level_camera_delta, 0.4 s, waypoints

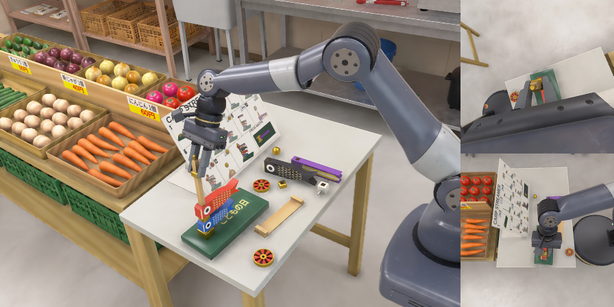R -151 694 896, -31 89 -35, -75 0 66, 23. Base. Camera 948, -6 59 81, 100 10 0

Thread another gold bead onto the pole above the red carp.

R498563499500499499478 B500500500
